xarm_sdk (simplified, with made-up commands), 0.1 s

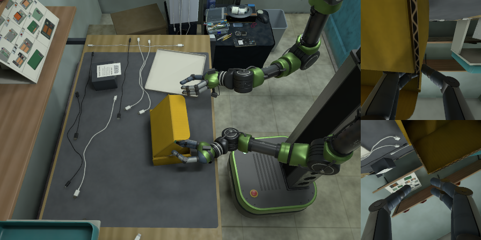R 545 -139 998, 99 10 -14, -4 93 38, 39, tips 0 -29 146, 12 27 147, -12 27 147. L 603 110 915, 99 -12 10, 11 99 11, 0, tips 0 6 145, 12 -8 147, -12 -7 146. Base. Camera 611 546 1890, -3 -51 -86, -100 8 -1
right.set_servo_cartesian([545.0, -138.7, 998.1, 110.2, 66.4, 114.6])
right.set_gripper_position(265)
right.move_thumb(0.0, -29.0, 145.6)
right.move_index(11.5, 27.4, 146.6)
right.move_middle(-11.5, 27.4, 146.6)
left.set_servo_cartesian([603.4, 109.8, 915.4, 50.0, 81.5, 43.5])
left.set_gripper_position(0)
left.move_thumb(0.0, 6.2, 144.6)
left.move_index(11.5, -8.2, 147.1)
left.move_middle(-11.5, -7.1, 145.7)
base.move(0.0, 0.0, 0.0)

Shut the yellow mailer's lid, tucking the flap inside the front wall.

right.set_servo_cartesian([547.1, -105.1, 1016.6, 114.0, 55.1, 116.4])
right.set_gripper_position(267)
right.move_thumb(0.0, -29.4, 145.3)
right.move_index(11.5, 28.0, 146.5)
right.move_middle(-11.5, 27.6, 146.5)
left.set_servo_cartesian([604.3, 109.7, 914.9, 50.8, 81.4, 44.4])
left.move_thumb(0.0, -15.1, 133.3)
left.move_index(11.5, 17.7, 133.1)
left.move_middle(-11.5, 7.3, 138.1)
base.move(-0.1, 0.0, 0.0)
